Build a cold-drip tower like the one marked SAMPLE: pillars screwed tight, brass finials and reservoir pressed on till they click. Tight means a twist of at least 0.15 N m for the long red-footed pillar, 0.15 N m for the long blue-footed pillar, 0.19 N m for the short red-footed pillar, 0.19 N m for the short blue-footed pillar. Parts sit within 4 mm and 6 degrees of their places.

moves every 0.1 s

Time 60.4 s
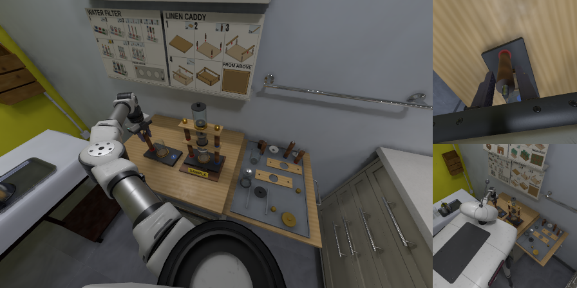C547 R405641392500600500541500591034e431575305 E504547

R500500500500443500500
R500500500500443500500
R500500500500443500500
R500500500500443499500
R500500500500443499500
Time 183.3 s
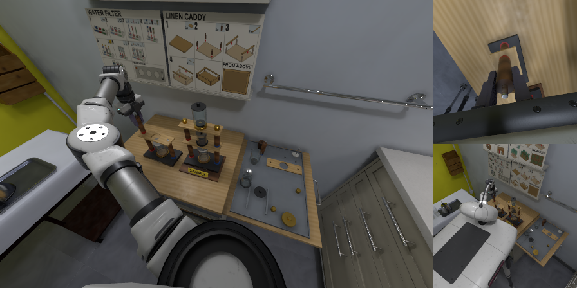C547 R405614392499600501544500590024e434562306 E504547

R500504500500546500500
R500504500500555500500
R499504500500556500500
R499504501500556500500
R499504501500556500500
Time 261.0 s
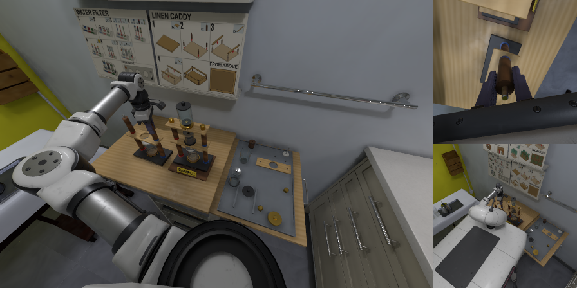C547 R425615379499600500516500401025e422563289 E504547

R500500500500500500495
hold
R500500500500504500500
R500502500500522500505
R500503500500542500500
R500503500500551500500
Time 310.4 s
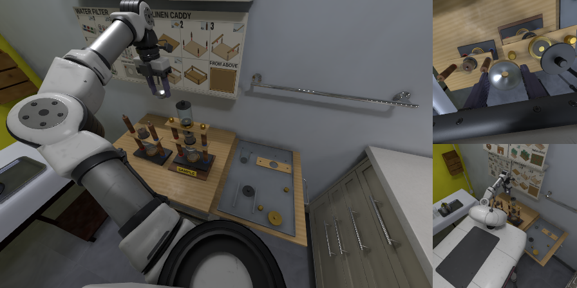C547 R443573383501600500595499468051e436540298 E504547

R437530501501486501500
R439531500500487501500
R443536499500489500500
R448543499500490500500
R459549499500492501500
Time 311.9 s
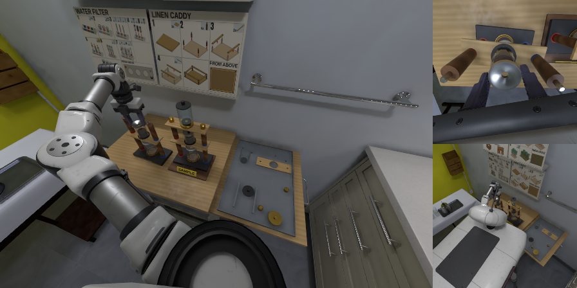C547 R407610385500600500600500494051e427561297 E504547

R500511505500500501500
R500512502
R501511501
R501507500
R500502500
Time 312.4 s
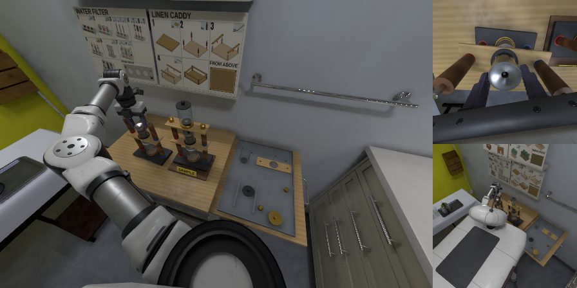C547 R407616386499600500600501494051e428563298 E504547

hold
hold
hold
R500500500500500500515
hold
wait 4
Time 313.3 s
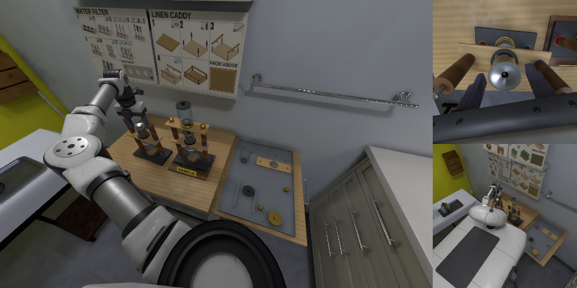C547 R407616386499600500600501494066e428564298 E504547

R500498500
R500491500
R501481500500500499500
R502465501
R504451501500502500505
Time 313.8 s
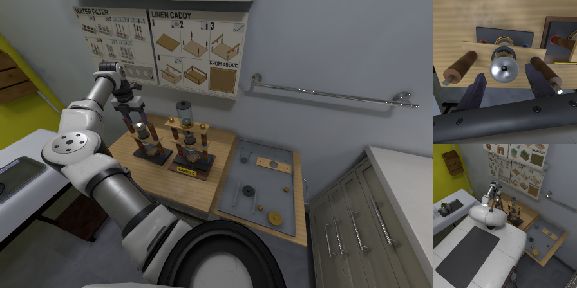C547 R408607386500600500600500494066e429560299 E504547

R511441503500505500500
R520439505500507500511
R533444507500509500500
R545453507500511500500
R555466507500512500500
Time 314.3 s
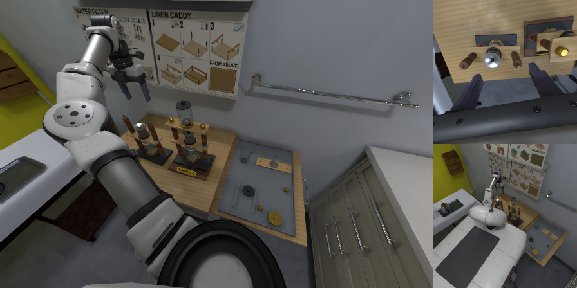C547 R422577389500600500598500479077e438545304 E504547

R562478506500512500500
R566488504500513500500
R567494502500515500500
R568501499499516500500
R568506497499516499500
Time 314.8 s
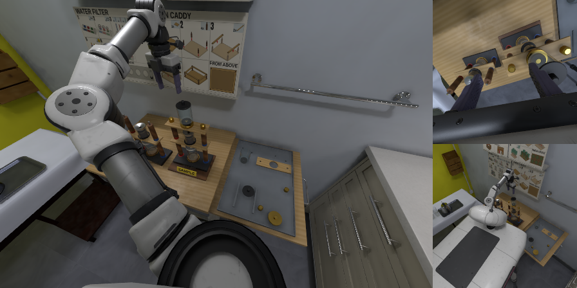C547 R457571391499600500589501454077e443540306 E504547

R567511495500517499500
R566515493500518499500
R565520492500519499500
R563525492500519499500
R560529492500519500500
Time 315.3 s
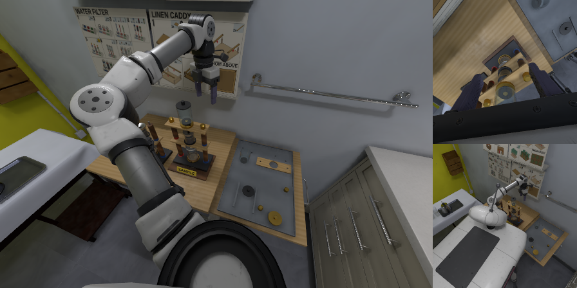C547 R493580387500600500568500427077e447543312 E504547

R558533492500520500500
R557537491500520499500
R555539491500520499500
R552541491500521500500
R551544491500521500500
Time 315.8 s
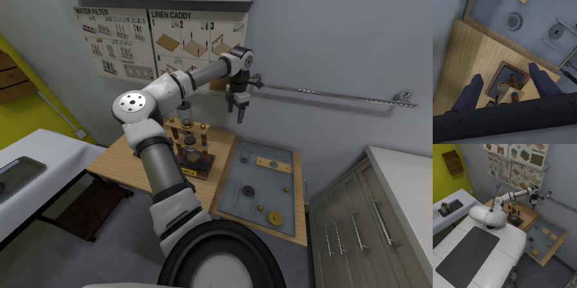C547 R524600382500600500536500407077e457552322 E504547

R550545491500520499500
R549546491500520499500
R547547490500519500500
R547548490500519500500
R547549490500518499500
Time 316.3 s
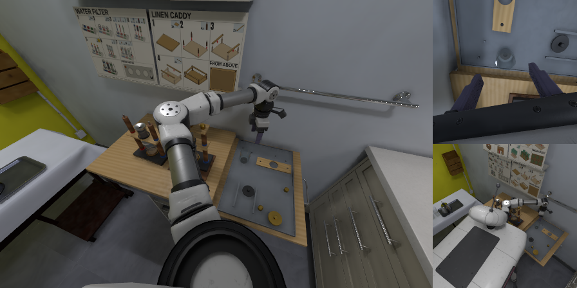C547 R550626377499600500499500400077e472565333 E504547

R546549490500517499500
R545549490501516500500
R544549490501514500500
R541548491500511499500
R535545493500508499500
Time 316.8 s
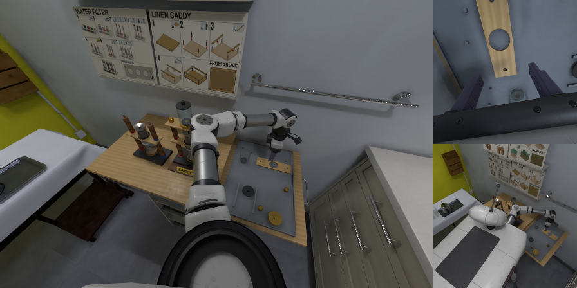C547 R572650372500600500473500404077e492580338 E504547

R524536495501505500500
R514526497
R505513499
R501504500
hold
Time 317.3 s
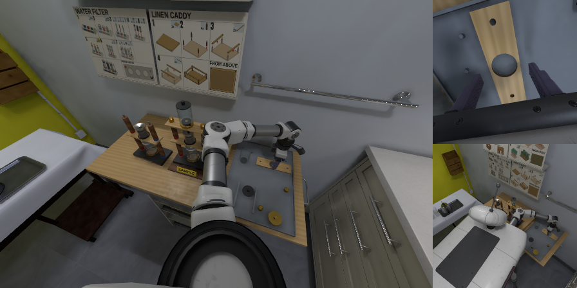C547 R582665370500600500467500406077e500586338 E504547

R500500500
R500501500
R501508500
R502516500
R502518500
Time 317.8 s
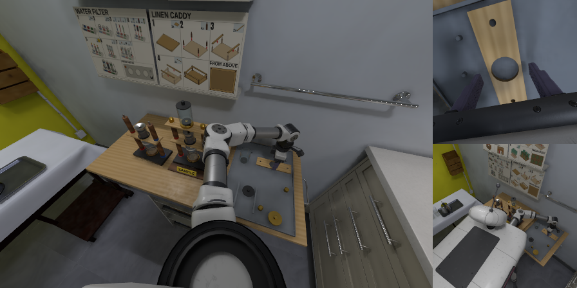C547 R582669370500600500467500406077e501588338 E504547

R500516500
R500510499
R500503500500500500495
hold
hold
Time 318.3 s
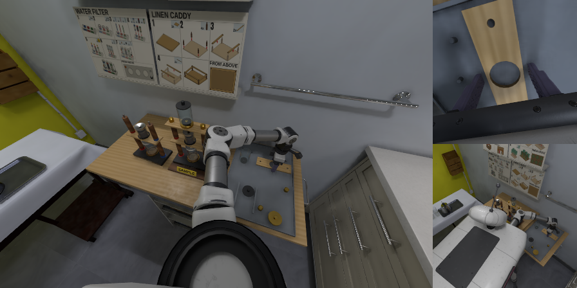C547 R582673370500600500467500406072e501590338 E504547

R500500500500500500495
R500500500500500500495
R500500500500500500495
R500500500500500500495
R500500500500500500495
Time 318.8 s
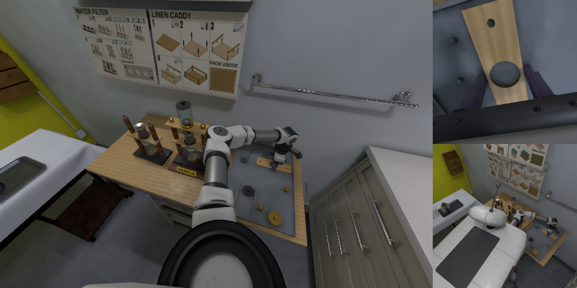C547 R582673370500600500467500406059e501590338 E504547

R500500500500500500495
R500500500500500500495
hold
R500500500500500500495
hold
R500500500500500500504
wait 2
R500490500
R499479499
R495472492
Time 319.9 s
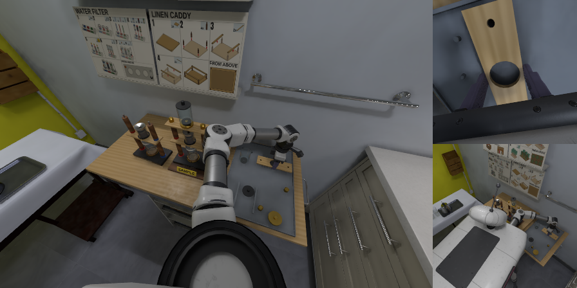C547 R582668369500600500467500406058e500588338 E504547

R490472483499501500500
R481471471499508500500
R474472459500514500500e460485496
R469476452500519500500
R467480450499521500500
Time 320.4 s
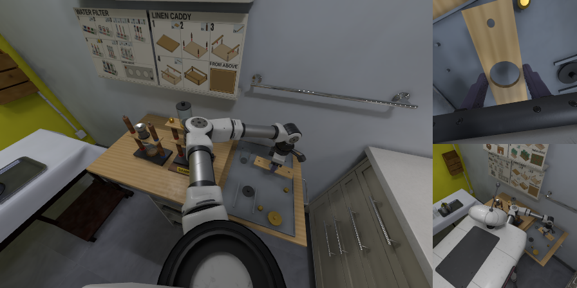C547 R571654352500600501450501413058e483580337 E504547

R468485452499517500500
R470489457499512501500
R477493466499507501500
R485495477
R492498488499500500500
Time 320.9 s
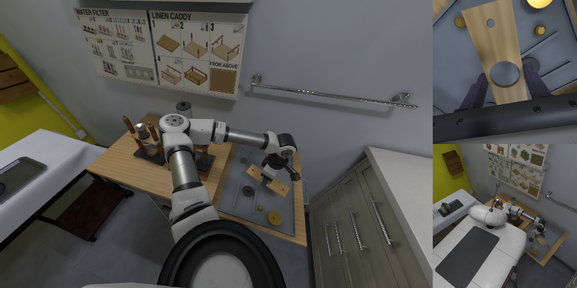C547 R558649333500600501434501425058e468574332 E504547

hold
hold
hold
B499502503
B497509513
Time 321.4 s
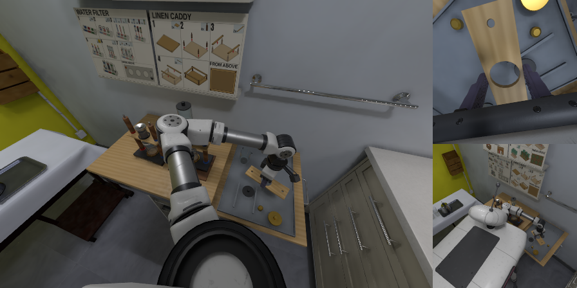C547 R557649331500600500434500425058e467574332 E504547

B493518526
B490526538
B488532547
B487534551
B486534550
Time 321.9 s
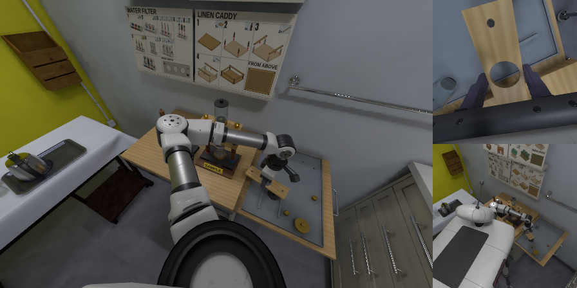C547 R557649331500600500434500425058e468574332 E504547

B487530545
B490525537
B494517526
B497508512
hold
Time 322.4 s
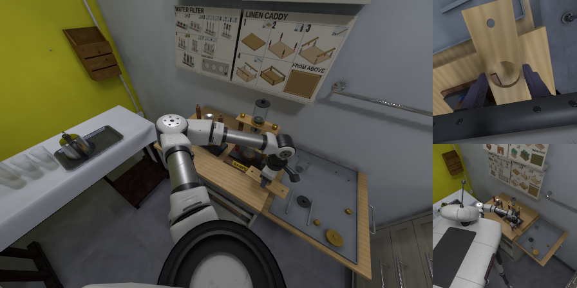C547 R557648331501600500434500425058e468575332 E504547

hold
hold
hold
hold
hold
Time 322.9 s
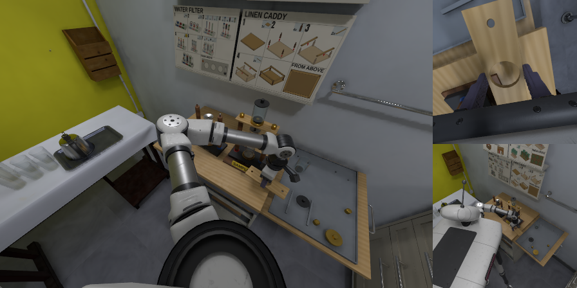C547 R557648331500600500434500425058e468574332 E504547

E499500
E485500
E459500
E429500
E412500
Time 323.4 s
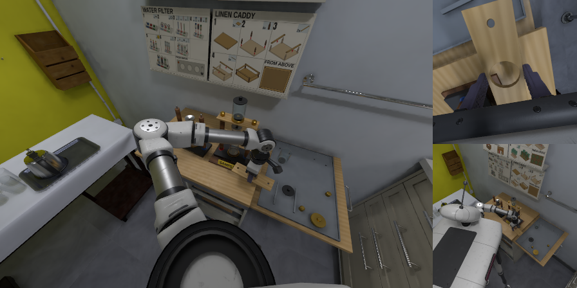C547 R537648340500600500450500414058e449574324 E493547

E417500
E444500
hold
hold
hold
